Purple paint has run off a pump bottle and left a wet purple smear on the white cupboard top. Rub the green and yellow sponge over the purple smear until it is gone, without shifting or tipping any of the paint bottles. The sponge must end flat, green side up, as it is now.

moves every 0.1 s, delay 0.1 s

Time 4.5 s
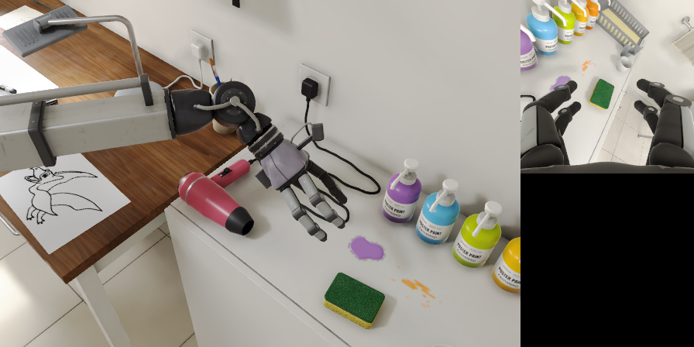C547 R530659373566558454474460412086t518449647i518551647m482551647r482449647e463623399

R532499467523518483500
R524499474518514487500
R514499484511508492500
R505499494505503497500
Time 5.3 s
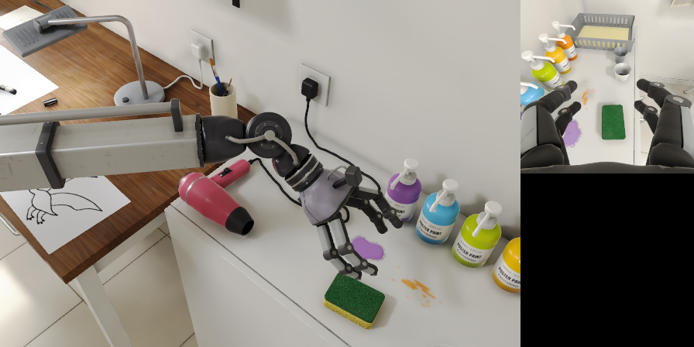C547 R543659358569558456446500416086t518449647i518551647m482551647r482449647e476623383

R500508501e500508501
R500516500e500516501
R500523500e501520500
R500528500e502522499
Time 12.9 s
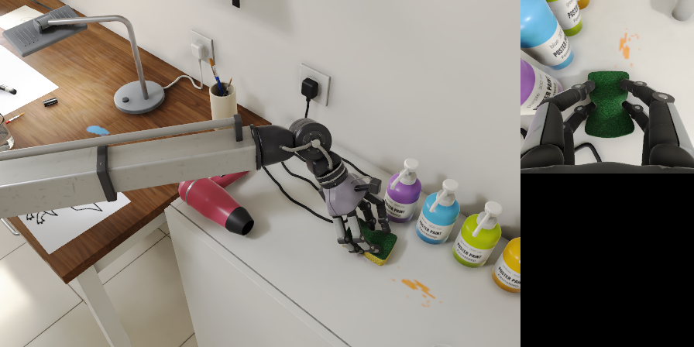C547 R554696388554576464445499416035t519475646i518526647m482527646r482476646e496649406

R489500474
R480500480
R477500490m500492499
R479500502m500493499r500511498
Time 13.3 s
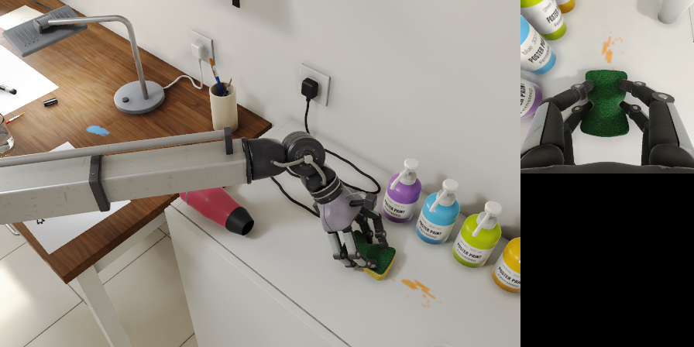C547 R549696380554576465445500416035t519473647i518525646m482523646r482472647e492649398

R485496510498500497500t500502500
R493488513495500492500i500501501m500493499r500512498
R507486517494500492500
R523492522r500512497
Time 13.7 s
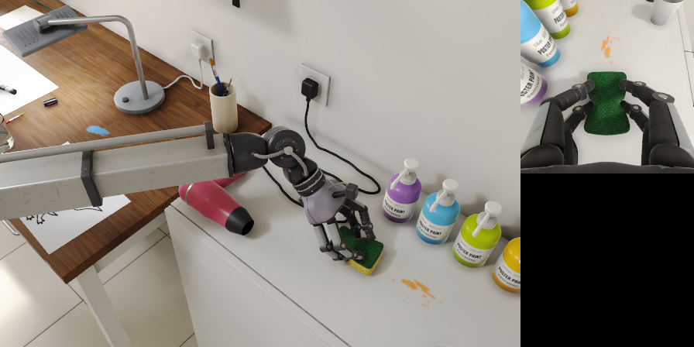C547 R544693384559571461445500416034t519475647i518525647m482526647r482473647e484649402

R529503519501500501500r500511497
R520512507505500507500t500499500
R510513493505500508500
R504508481503500505500
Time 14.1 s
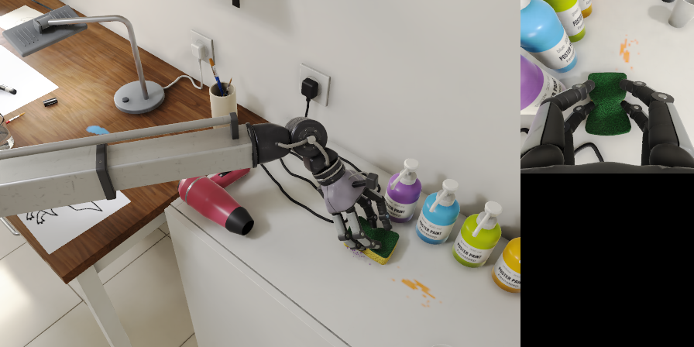C547 R554695390556574463445500416035t519475647i518526647m482526647r482475647e494649408

R498504475m500492498
R489502472500500500500
R480500480t500501499i500500499
R476500489
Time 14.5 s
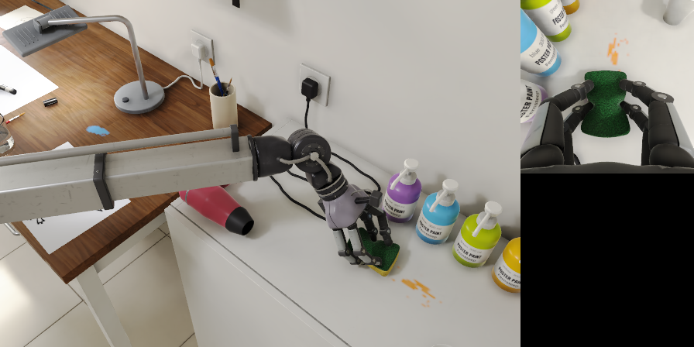C547 R552696381554576465445500416036t519474647i518525647m482524646r482473646e495649399

R479501502
R485501514i500501500m500494499
R495501522r500512497
R506501526t499501500m500493498
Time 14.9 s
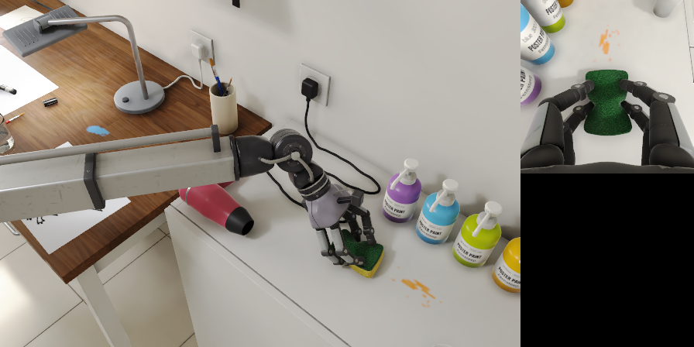C547 R545696383554576464445500416036t519474646i518526646m482527647r482475646e487649399

R515501523m500491498r500510498
R522501514i500499500
R520496504499500497500i500498500m500488497r500507499
R513488498496500492500m500487497r500506499
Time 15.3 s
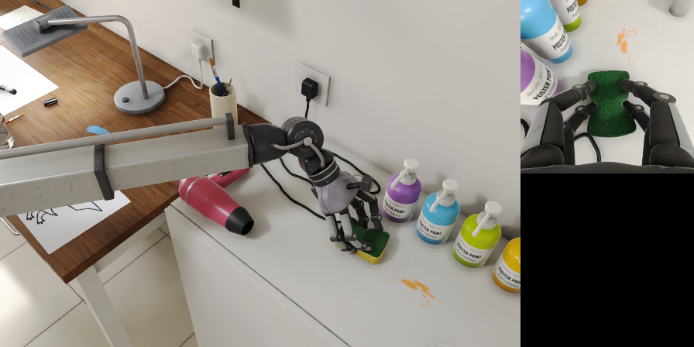C547 R551696391554576464445499416035t518476646i518527646m482529647r482478646e493649407

R502486485495500491500t501499500m500487497r500506499
R490491469497499495500m500487497r500506498
R486501467501500501500
R487512479505500507500m500488497r500507498
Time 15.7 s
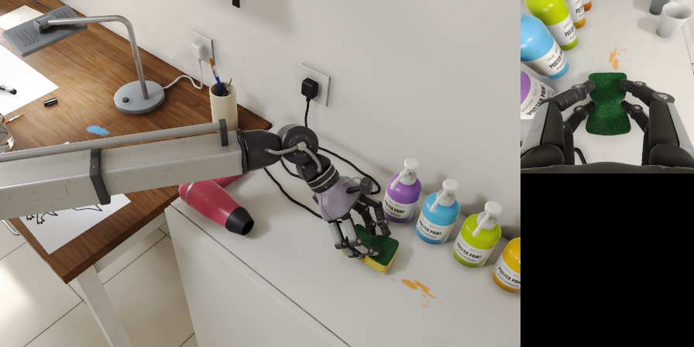C547 R551692382561569461446500416035t519475646i518525646m482526646r482474647e490649403

R488514496505500508500
R486508507503500505500
R487503516m500490498r500510498
R495502524
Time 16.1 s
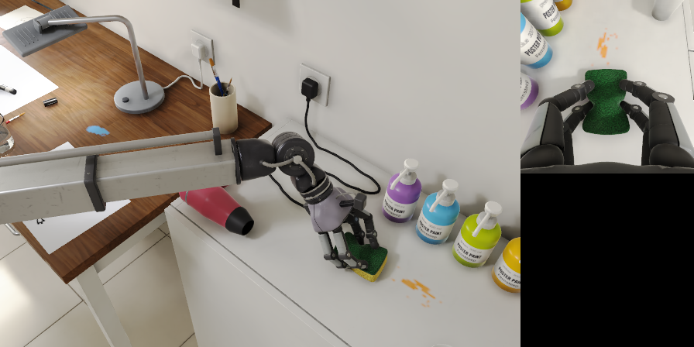C547 R545696381555576465446500416035t519474646i518525646m482524646r482472647e488649398

R507501526r500511497
R517501525m500490498
R522501515t499500501
R524501504
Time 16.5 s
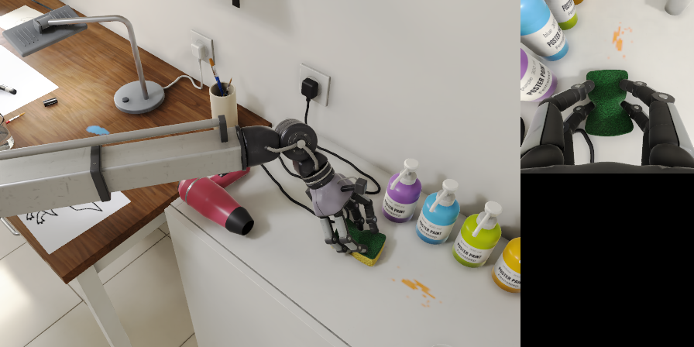C547 R548696390554576465445500416035t519475646i518526647m482526646r482475646e490649406

R520501491r500508499
R511501481
R504496478498500497500r500508499
R499488484495500492500t501500500
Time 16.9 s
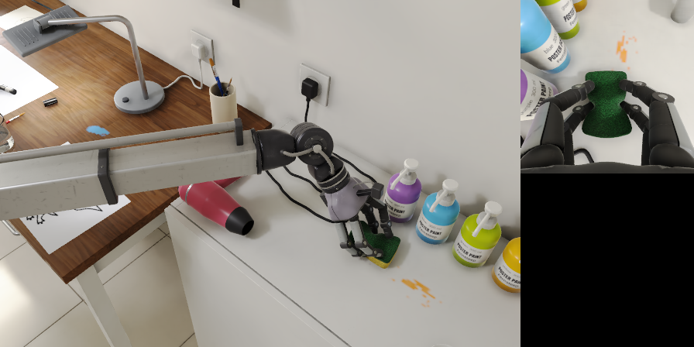C547 R554696386554576465446500416035t518474647i518525646m482524646r482474646e497649403

R495483486493500490500
R490484484494500491500m500491498
R486489477496500494500m500492498
R483495469498500497500
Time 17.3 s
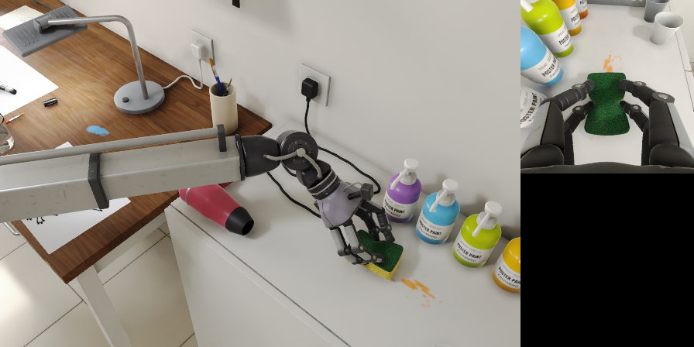C547 R552690379562567459446500416035t519474647i518525646m482525647r482473647e489649400

R482498465r500511497
R481500464
R482500467
R485500473
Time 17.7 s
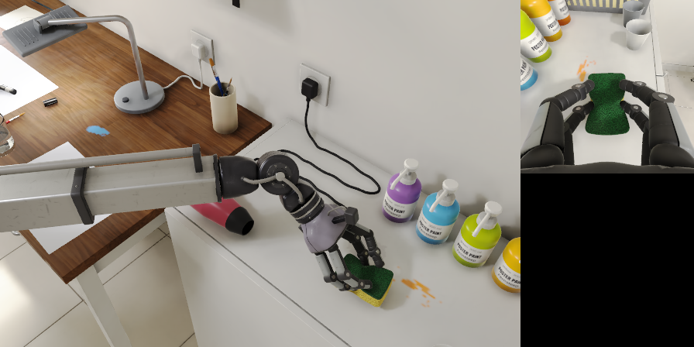C547 R543689363564565458446500416035t519474647i518525646m482525647r482474647e480649387

R490500482m500492498r500511498
hold
hold
hold
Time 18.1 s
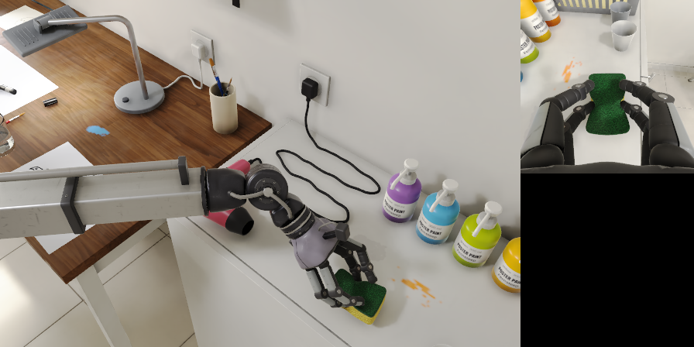C547 R540689357564564458446500416035t519474647i518525646m482526647r482475647e475649380

R500500500
R500504500501500502500
R501510499504500505500r500510497
R502512499505500507500
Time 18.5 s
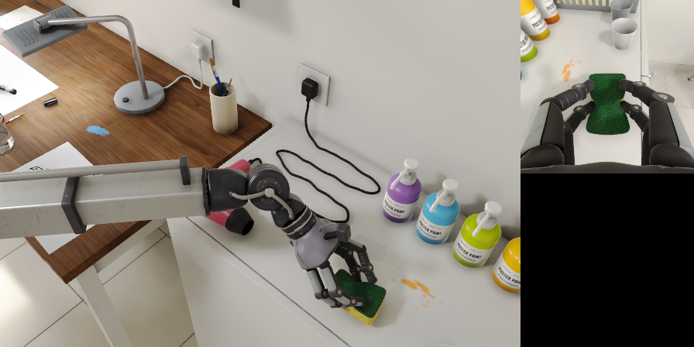C547 R540690357563566459446500416035t519474647i518525646m482526647r482475647e476649380

R502511499504500506500
R500507500502500504500t500495499i500505500m500497498r500504497
R500503500501500502500t500490500i500511501m500504499r500497499
Rt500485500i500516500m500511499r500489499
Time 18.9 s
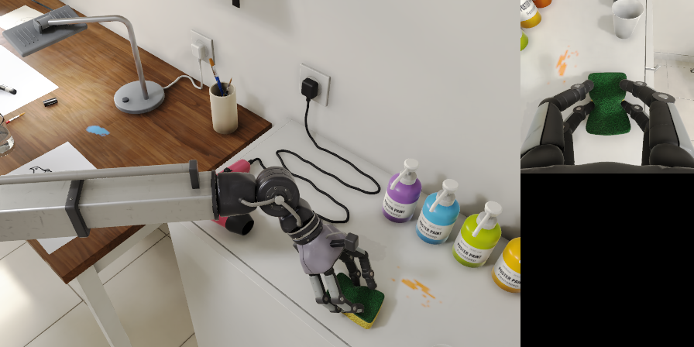C547 R540694357558573463446500416040t519472647i518527646m482528647r482474646e480649378

Rt500483500i500518500m500517499r500483500
Rt500483500i500518500m500522499r500477500
Rt500488500i500513500m500521499r500478499
Rm500510500r500489500
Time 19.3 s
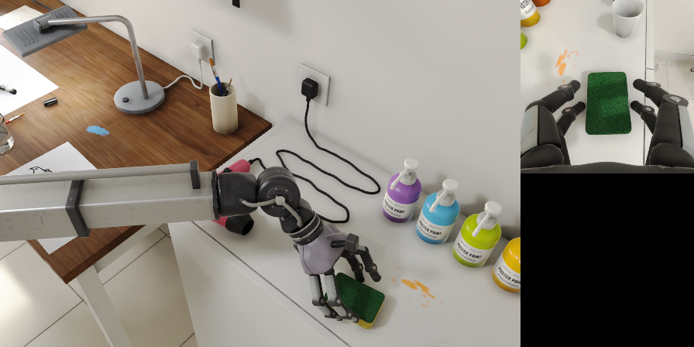C547 R540694357557573463446500416081t519451647i518548647m482549646r482452646e480649378

Rm500501501r500498501
Rr500502501
hold
hold
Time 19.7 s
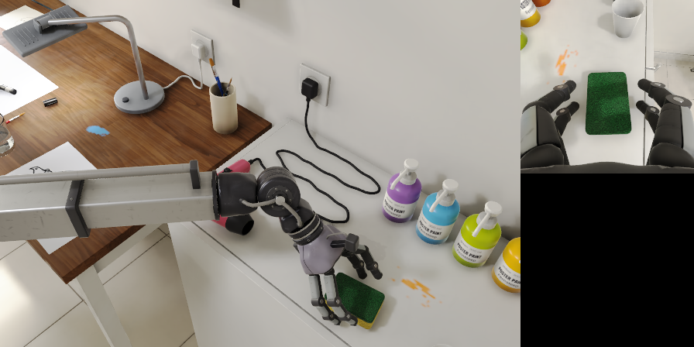C547 R540694357557573463446500416089t519447647i518552647m482554647r482446647e480649378

hold
hold
R500496500e500496500
R500490500e500490500
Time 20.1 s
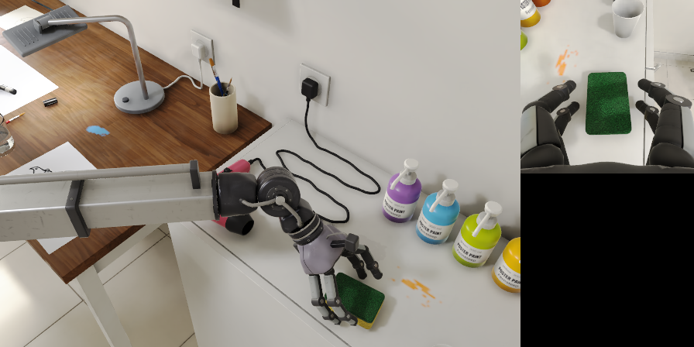C547 R540694357557573463446500416089t519447647i518553647m482553647r482447647e480649378

R500482500e499483500
R500476500e498479501
R500471500e497477502
R500472500e497478501
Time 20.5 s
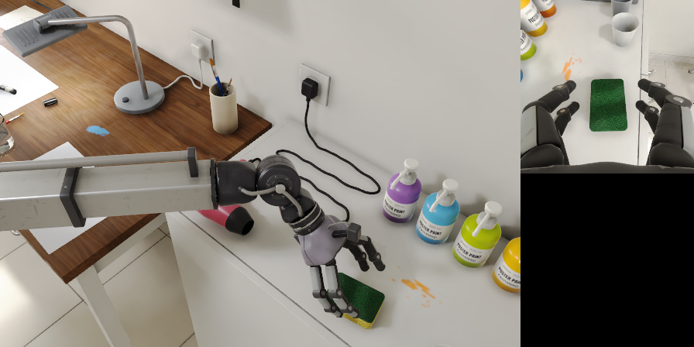C547 R540686357558572462446500416089t519447647i518553647m482553647r482447647e480643378

R500474500e498479500
R500474500e499478500
R500475500e499479500
R500475500e499478500
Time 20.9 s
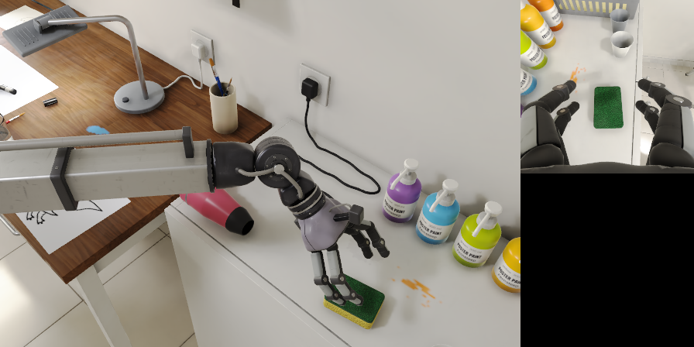C547 R540675357558572462446500416089t519447647i518553647m482553647r482447647e479633378

R500475500e499478500
R500476500e500478500
R500482500e502479498
R500490500e502487499
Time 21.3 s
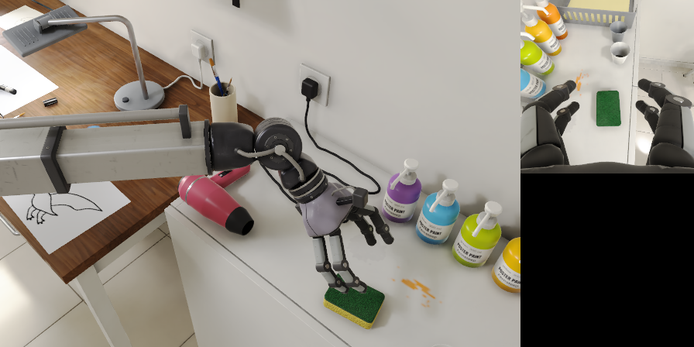C547 R540666357558572462446500416089t519447647i518553647m482553647r482447647e480623378

R500497500
hold
hold
hold
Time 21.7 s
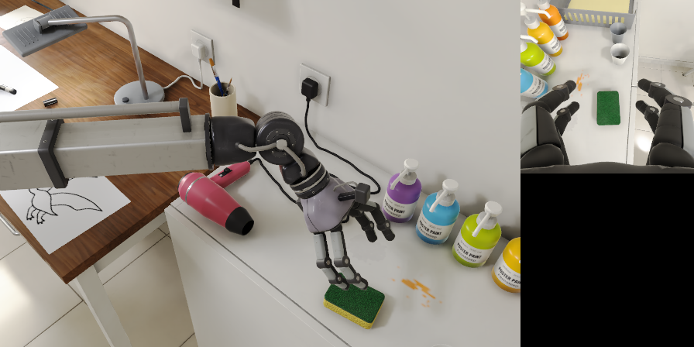C547 R540664357557573463446500416089t519447647i518553647m482553647r482447647e480619378

hold
hold
hold
hold
